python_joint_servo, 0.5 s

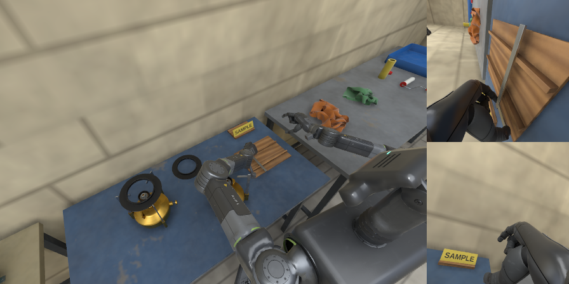R joints 36 63 -44 116 2 -36 88, 558 -261 213, 65 32 -69, 76 -16 63, 46, tips 15 5 124, 15 88 126, 6 44 74, -10 41 66, -22 39 59. L joints 86 7 -124 71 15 -20 38, 608 -59 29, 70 10 -71, -14 99 -1, 34, tips 15 -13 124, 15 -80 126, 6 -44 66, -10 -41 59, -21 -40 54. Torso joints 361. Base. Camera -21 355 939, 64 -23 -74, -39 -92 -5
right.servo_j([0.631, 1.100, -0.772, 2.018, 0.042, -0.630, 1.535])
right.gripper.move(0.046)
right.move_thumb(0.015, 0.005, 0.124)
right.move_index(0.015, 0.088, 0.126)
right.move_middle(0.006, 0.044, 0.074)
right.move_ring(-0.010, 0.041, 0.066)
right.move_little(-0.022, 0.039, 0.059)
left.servo_j([1.498, 0.118, -2.165, 1.245, 0.260, -0.356, 0.668])
left.gripper.move(0.034)
left.move_thumb(0.015, -0.013, 0.124)
left.move_index(0.015, -0.080, 0.126)
left.move_middle(0.006, -0.044, 0.066)
left.move_ring(-0.010, -0.041, 0.059)
left.move_little(-0.021, -0.040, 0.054)
torso.move(0.361)
base.move(0.000, 0.000, 0.000)

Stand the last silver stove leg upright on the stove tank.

right.servo_j([0.628, 1.099, -0.773, 2.017, 0.038, -0.629, 1.538])
right.gripper.move(0.045)
right.move_thumb(0.015, 0.006, 0.124)
right.move_index(0.015, 0.089, 0.126)
right.move_middle(0.006, 0.044, 0.075)
right.move_ring(-0.010, 0.041, 0.065)
right.move_little(-0.021, 0.040, 0.059)
left.servo_j([1.708, 0.130, -2.213, 1.366, 0.761, -0.311, 0.420])
left.gripper.move(0.019)
left.move_thumb(0.016, -0.020, 0.124)
left.move_index(0.016, -0.073, 0.124)
left.move_middle(0.006, -0.045, 0.066)
left.move_ring(-0.011, -0.042, 0.058)
left.move_little(-0.022, -0.041, 0.053)
